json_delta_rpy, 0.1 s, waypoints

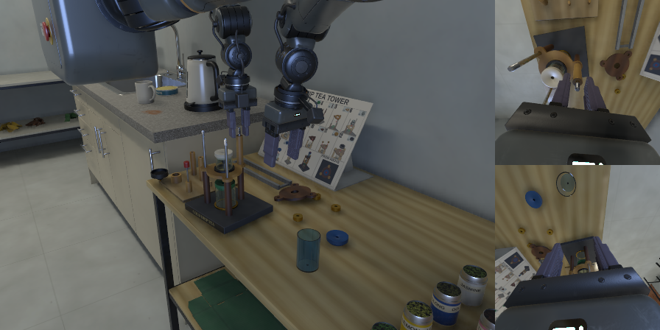R 294 -258 1009, -2 17 -98, -100 -8 1, 58. L 342 -2 993, 1 0 -100, 98 -20 1, 28. Base. Camera -192 -880 1312, 50 78 -38, 84 -55 -2

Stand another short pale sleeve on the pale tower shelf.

{"right": {"position": {"x": 0.4, "y": 0.3, "z": 0.0}, "rotation": {"roll": -0.4, "pitch": -0.2, "yaw": 0.5}}, "left": {"position": {"x": 0.2, "y": 3.6, "z": 37.0}, "rotation": {"roll": -0.2, "pitch": 0.5, "yaw": 0.0}, "grip": 0.44}, "base": {"forward": 0.1, "left": 0.0, "turn_left": 0.0}}
